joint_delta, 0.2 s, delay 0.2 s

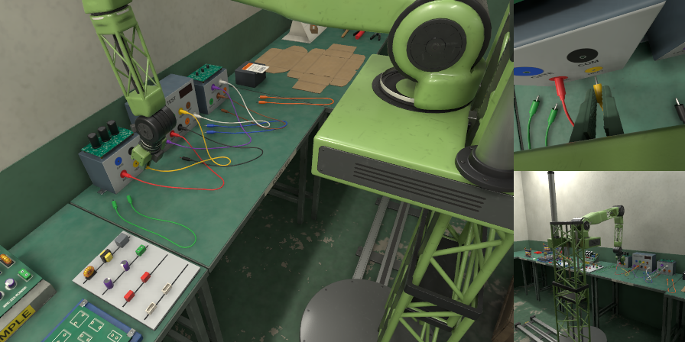R joints -5 75 113 4 -37 1, 839 56 47, 50 0 -87, 1 -100 1, 12. Torso joints 979. Base. Camera 36 645 790, 39 -65 -65, -88 -48 -5

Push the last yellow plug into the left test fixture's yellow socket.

R498499489507513500488 B500500500
